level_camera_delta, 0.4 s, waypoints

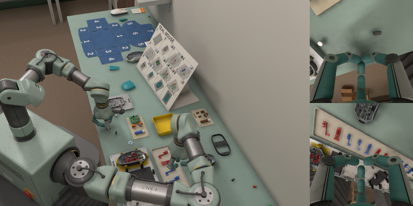R 109 1041 718, 0 100 1, 27 1 -96, 13, tips 0 -14 132, 12 7 132, -13 7 133. L -226 1158 1016, 0 100 0, 41 0 -91, 5, tips 0 11 133, 9 -5 132, -9 -6 133. Base. Camera 1175, 1 70 72, 100 -1 0

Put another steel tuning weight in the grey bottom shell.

R500500500500500500501t500500500i500500500m500500500 L501459550500474500495t500498499i498502498m503502498 B500500500
